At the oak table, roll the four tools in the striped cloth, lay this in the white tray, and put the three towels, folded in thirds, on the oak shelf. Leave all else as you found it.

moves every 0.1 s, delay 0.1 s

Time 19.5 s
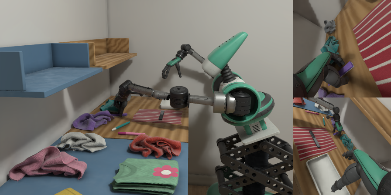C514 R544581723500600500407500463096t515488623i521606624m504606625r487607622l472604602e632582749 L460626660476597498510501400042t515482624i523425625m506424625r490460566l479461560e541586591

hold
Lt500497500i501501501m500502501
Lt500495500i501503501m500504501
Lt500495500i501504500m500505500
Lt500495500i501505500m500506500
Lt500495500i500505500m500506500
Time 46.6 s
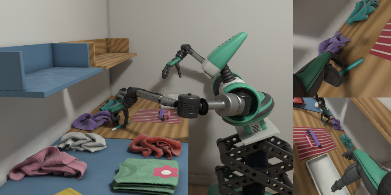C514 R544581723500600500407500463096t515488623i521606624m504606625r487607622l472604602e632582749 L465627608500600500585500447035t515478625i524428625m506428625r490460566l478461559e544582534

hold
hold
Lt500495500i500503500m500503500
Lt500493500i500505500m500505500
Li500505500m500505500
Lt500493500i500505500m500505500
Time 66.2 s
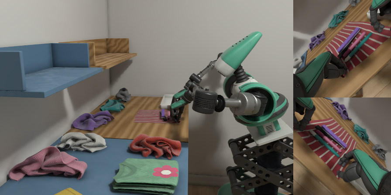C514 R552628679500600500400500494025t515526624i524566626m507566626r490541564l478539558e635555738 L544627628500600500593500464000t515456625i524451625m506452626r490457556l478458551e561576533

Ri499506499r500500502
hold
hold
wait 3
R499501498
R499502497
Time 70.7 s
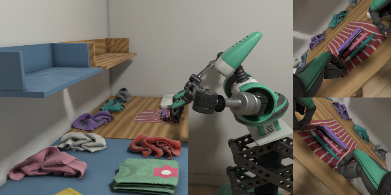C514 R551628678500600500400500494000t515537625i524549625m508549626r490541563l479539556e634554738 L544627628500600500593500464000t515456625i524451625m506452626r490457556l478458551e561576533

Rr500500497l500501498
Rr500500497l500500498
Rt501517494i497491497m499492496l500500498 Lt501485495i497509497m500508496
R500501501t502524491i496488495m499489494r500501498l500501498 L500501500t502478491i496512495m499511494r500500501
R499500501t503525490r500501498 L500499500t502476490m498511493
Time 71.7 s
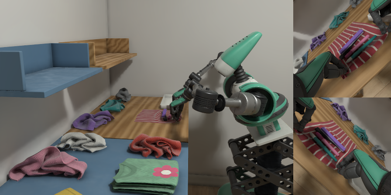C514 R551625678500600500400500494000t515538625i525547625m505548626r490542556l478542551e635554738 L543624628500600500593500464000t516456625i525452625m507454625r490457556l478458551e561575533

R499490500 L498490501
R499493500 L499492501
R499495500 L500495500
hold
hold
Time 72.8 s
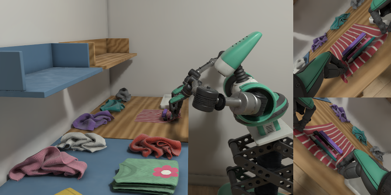C514 R550620679501600500400501494000t515538625i525547625m505548626r490543556l478542551e635552737 L542619628501600499593498464000t516455625i525452625m506454625r490457556l478458551e562574533

R491490503501500492500 L490490500498500493500e500492505
R489490503501500491500 L488490500497500492500e499492507
R488491502500500490500 L487492501497500491500
R486494502500500490500 L486495502496500490500
R484496502500500490500 L484497502496500490500
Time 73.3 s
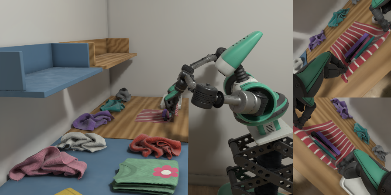C514 R545616680516599501401516495000t515538625i525547625m505548626r490543556l478542551e629546732 L537614628515599495592484465000t516455625i525452625m506454625r490457556l478458551e561571536

R484497503501500490500 L484497502497500491500
R485498502501500490500 L484498502497500491500
R485499501500500491500 L484500502497500492500
R484501502500500492500e476507492 L484502502497500493500
R484503503500500492500e476512495 L485504502497500493500
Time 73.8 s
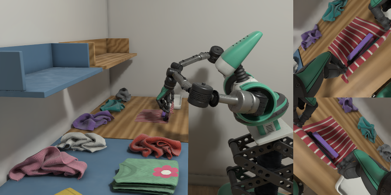C514 R538614681533594502406533495000t515538625i525547625m505548626r490543556l478542551e616543725 L529613629532594488588466466000t516455625i525452625m506454625r490457556l478458551e558572544

R485505503500500492500e476514496 L485505502497499493500
R485504502500500493500e477514495 L485505502497499494500
R487504502501500494500e479513494 L486505502497500494500
R488505502501500495500e481511493 L488505502498500495500
R491503501500499496500e487508495 L492502501499500497500
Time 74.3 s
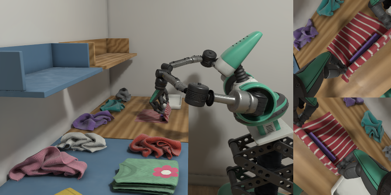C514 R530616683546589502411546495000t515538625i525547625m505548626r490543556l478542551e604550722 L522616630543589483583454469000t516455625i525452625m506454625r490457556l478458551e556573553

R496501501e492506498 L496501500499500498500
R499500500500500499500e497504500
L500500500
hold
hold
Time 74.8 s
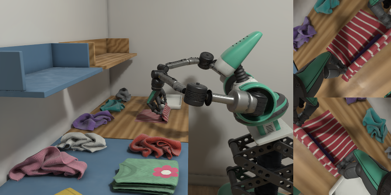C514 R527617683550587503414550495000t515538625i525547625m505548626r490543556l478542551e600553721 L520617631547587482581450470000t516455625i525452625m506454625r490457556l478458551e555574556

R500500501500500501500 L499500500
R498501501e498505502 L498500500500500501500
R496502501500500502500e498508504 L495502500501500502500
R493504502500500503500e497508503 L493504500501500503500
R492504502500500504500e499506503 L492505501501500504500
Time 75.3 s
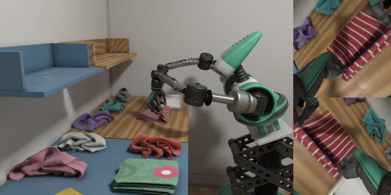C514 R526618683549587503413549495000t515538625i525547625m505548626r490543556l478542551e600555722 L518617631546587483582451469000t516455625i525452625m506454625r490457556l478458551e555574556

R491505502500500505500 L491505501502500505500
R492506502500500506500 L491506501502500506500
R493508501500500507500 L493508500502500506500
R494507501499500507500 L494508501502500506500
R495506501499500506500 L495506500502500506500
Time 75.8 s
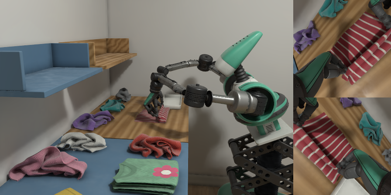C514 R522621684540592503409540495000t515538625i525547625m505548626r490543556l478542551e600557723 L514621632538591486586460468000t516455625i525452625m506454625r490457556l478458551e555575555

R497505501500500504500 L497504500502500504500
R498503501500500503500 L498503500501500502500
hold
R500500500
hold
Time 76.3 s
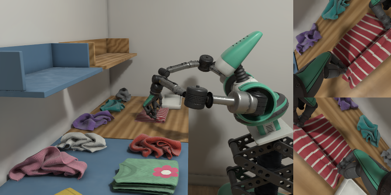C514 R520624684534594502406534494000t515538625i525547625m505548626r490543556l478542551e601558725 L512623632532594488588466467000t516455625i525452625m506454625r490457556l478458551e555577553

hold
hold
hold
hold
R498498501m500490494 L498498500
R495496501t502517493i497496498m501496496r500499502l500499501 L495496500t501486494i497505498m499502497r500501502l500501501
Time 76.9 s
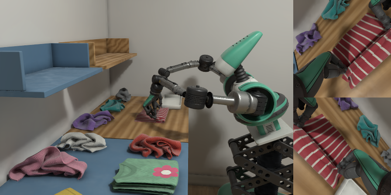C514 R519624684534594502406534494000t515538625i525547625m505548625r490543556l478542551e601558725 L512623632532594488588465467000t516455625i525452625m506454625r490457556l478458551e555577553

R494495501t501501498i499509501m501510499r500499504l501498505 L494494500t499504499i499492501m500489500r500502506l501501504
R495495501t500488499i499519501m501519500r500498508 L494494500t500515499i499482500m501480500r500502505l501502507
R496494501500500501500t500485500i499521500m500520500l501498506 L496494501501500501500t499520500i500482501m501478502r500502507l500501504
R496493501500500502500t500486501r500500504l500499504 L496494501501500502500i500485499m500485501r500501505
R496492500500500502500t500494500i499507499m500505500r500500502 L496492501501500503500r500500504l500500502
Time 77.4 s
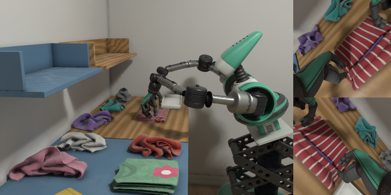C514 R517621685533594502406533494025t515527624i524566626m507567625r490540564l479539557e599557724 L509620632532594488588466467020t515470625i524435626m507434625r490460563l478460557e555576554

R496492500500500502500i500501500r500500502l500500502 L497492501i499497499r500500502
R498494500 L498494500
R499497500500500501500 L499498500500500501500
Ll501501501
hold
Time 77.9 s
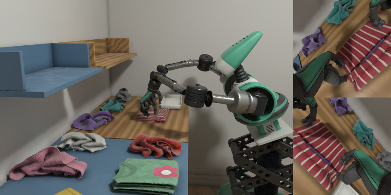C514 R515619685531595502405531494031t515524624i524569626m507570625r490541566l479539560e600557723 L507618633529595489589469467030t515475625i523431625m506430625r490460566l478460559e555575554

R501500500t500497500i500503500m500503500 L501499500
R502499500499501501500t500491500i500509500m500509500 L502498500501500501500
R502497499499501503500t500486501i500514500m500514501 L503497500502499502500e501495495
R504495497497502505500t500483500i500517499m500516500 L505495501504498504500
R505493495495503507500t500483500i500516500m500516500 L507492501506497506500
R507491495494504509500 L510490502507496508500
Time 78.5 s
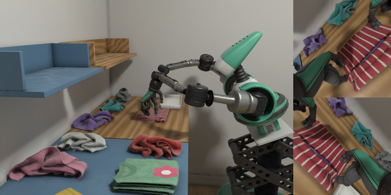C514 R516618684527596499404527495058t515511625i524583625m507584626r490541566l479539560e602557725 L508617633526596492590473467030t515476625i523431625m506430625r490460566l479461560e556574552

R507490494494505511500 L511490502508496509500
R508492494493505510500 L511491503508496509500
R507495494493504509500 L511493504508496509500
R507498494494504508500 L512497506507497510500
R507501493494504507500 L513501508506497511500
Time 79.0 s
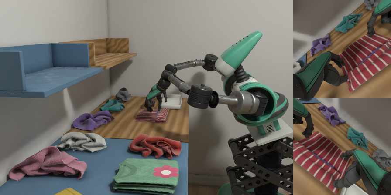C514 R518614681509599486400509501080t515499624i524594626m507594625r490541566l479539560e611557732 L513613635510599507595492471030t515476625i523431625m506430625r490460566l479461560e558573543

R507502493494504507500 L513503508505497512500
R507503494494503506500 L514503509505497512500
R507503494495503506500 L514503509505497512500
R507503493495503506500 L514504509505497512500e500499500
R507503493494503506500 L514504509505497512500
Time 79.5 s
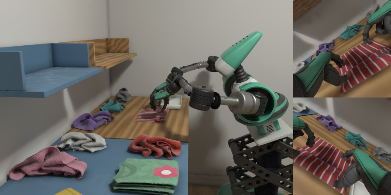C514 R522615677496597476400498507080t515499624i524594626m507594625r490541566l479539560e618560736 L519614640488598517596515477030t515476625i523431625m506430625r490460566l479461560e559574540

R507503494494503506500 L514503509505497512500
R507504494495504506500 L513504509505498511500
R506505494495503505500 L512504509505498511500
R504508495496502504500 L509504506504498508500
R503510497498501503500 L506504504502499505500
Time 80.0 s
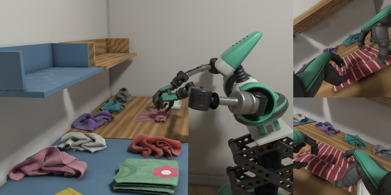C514 R525617673484593467402488514080t515499624i524594626m507594625r490541566l479539560e622564740 L525616645467591525591537484030t515476625i523431625m506430625r490460566l479461560e558576542

R502513498499501501500 L503505502501499503500
R501515499 L501505501
R500514500 L500505500500500500500
R500512500 L500504500
R500509500
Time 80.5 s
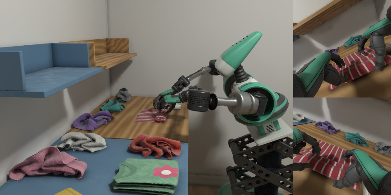C514 R525624672482592465402486515080t515499624i524594626m507594625r490541566l479539560e622567740 L526618646462589527589543486030t515476625i523431625m506430625r490460566l479461560e557578544

R500505500 L500501499
hold
hold
hold
Rt500506500i500496500m500495500 L501500500t500505500i500495500m500495500
L502500500500500499500t500511500i500489500m500490500
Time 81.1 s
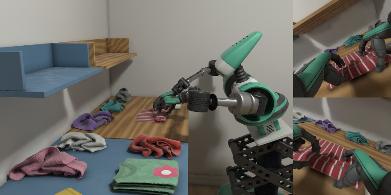C514 R525626672482592465402486515080t515499624i524594626m507594625r490541566l479539560e621568740 L526619646462589527590542486030t515476625i523430625m506430625r490460566l479461560e557578544

Rt500506500i500496500m500495500 L504500500499500497500t500516500i500485500m500485500
Rt500505500i500496500m500495500 L505499500499500495500t500518500i500483500m500483500
Rt500505500i500496500m500495500 L506499499499500494500t500515500i500485500m500485500e501495500
Rt500505500i500496500m500495500 L507500499499500494500e501495499
Rt500505500i500496500m500495500 L507500499499500494500i500496500e500498499
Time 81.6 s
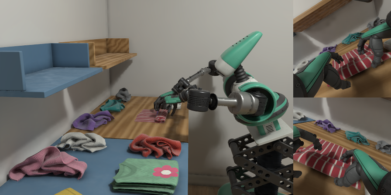C514 R525626672482592465402486515063t515508624i524587626m507585625r490541566l479539560e621568740 L529619645469592526592535486075t515498625i523408625m506408626r490460566l479461560e557578544

Rt500505500i500496500m500495500 L507501499499500494500e500499499
Rt500504500i500496500m500495500 L506501499499500494500
Rt500504500i500495500m500501500 L505499500500500495500
Rt500504500i500495500m500501500 L504500499500500496500
Rt500504500i500495500 L502500499
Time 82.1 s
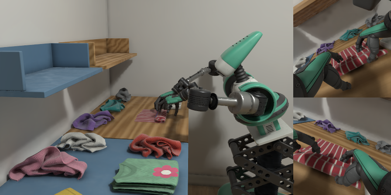C514 R525626672482592465402486515053t515513624i524580626m507582625r490541566l479539560e621568740 L532620645478594525595526485080t515500625i524405625m506406625r490460566l479461560e557577544

Rt500504500i500495500 L501500500500500499500
Rt500504500i500494500
Rt500504500i500494500
Rt500504500i500494500
Rt500504500i500494500
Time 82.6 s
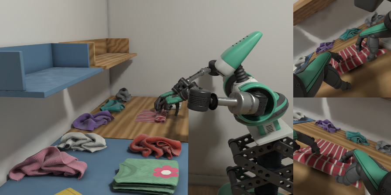C514 R525626672482592465402486515047t515516625i524571626m507583626r490541566l479539560e621568740 L533620645480595525596524485080t515500625i524405625m506406625r490460566l479461560e557577544

Rt500505500i500494500m500499500
Ri500494500
Rt500505500i500494500m500499500
Rt500506500i500494500
Ri500494500m499499500
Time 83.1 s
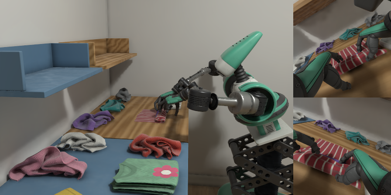C514 R525626672482592465402486515040t515518625i524562626m507584626r490541566l479539560e621568740 L533620645480595525596524485080t515500625i524405625m506406625r490460566l479461560e557577544

Rt500507500i500493500
R500501500t500507499i500493499m499499499
Rt500508499i500493499
Rt500508499i499493499
Rm500500501
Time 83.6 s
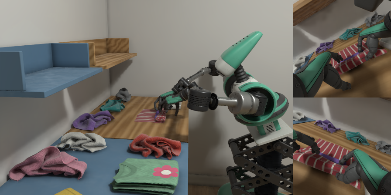C514 R525626672482592465402486515032t515523625i524552625m506586625r490541566l479539560e621568740 L533620645480595525596524485080t515500625i524405625m506406625r490460566l479461560e557577544

Rt500502499i499495499
Rt500506499i499498499m500497500
Rt500510497i499496498m500494499r500500498l500500498
Rt501515497i498495498m500492499r500500497l501500497
hold
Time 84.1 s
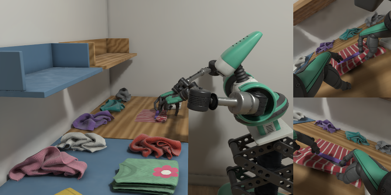C514 R525626672481592465402486515027t516525624i523548624m507587625r490541565l478539559e621568740 L533620645480595525596524485080t515500625i524405625m506406625r490460566l479461560e557577544

R500501500500500500500r500500497l501501497
Rr500500497
Rt500511497l501500498
Rr500500497l500500498
Rl500500498
Rt500508498i500498499m500493499
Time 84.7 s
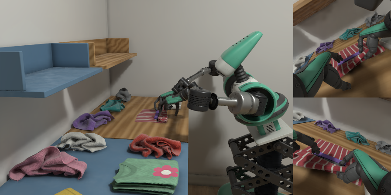C514 R525626672481592465402486515024t516529624i523548625m507587625r490541560l479540555e622568740 L533620645480595525596524485080t515500625i524405625m506406625r490460566l479461560e557577544

Rt499495501i502515503m500497500r500500502l500500502
Rt499480502i502535503m500503500r500500504l500500503
Rt499474501i503540501m500505500l500499503
Rt499477500i499527498m499506500l500500502
Rt500489499i498513497r500500502l500500502
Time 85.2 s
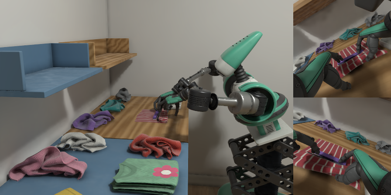C514 R525626672481592465402486515057t515512626i525579628m507589625r490540562l479539556e621568740 L533620645480595525596524485080t515500625i524405625m506406625r490460566l479461560e557577544

Rm499502500
Rr500500502l500500502
Rr500500502
hold
Rl501500501
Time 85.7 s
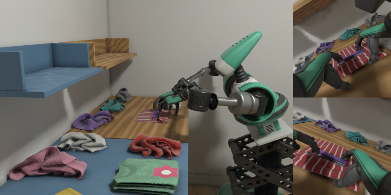C514 R525626672481592465402486515076t515502625i523592625m506593625r490540566l478539559e621568740 L533620645480595525596524485080t515500625i524405625m506406625r490460566l479461560e557577544

Rm500499500
hold
R500499500
R500498500 L500499499500500499500
R501495500 L499498498500500497500
R501491500 L497496496500500495500
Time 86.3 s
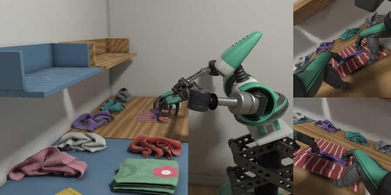C514 R525626672481592465402486515076t515501625i523592625m506593625r490540566l479539560e622568740 L533620645480595525596524485080t515500625i524405625m506406625r490460566l479461560e557577543

R501487499 L496495495501500493500
R500485500 L495495495502500492500
R500485500500500498500 L494495495501501492500
R501487500500500496500 L494495496501501491500
R502490500501500494500 L494496497500500490500
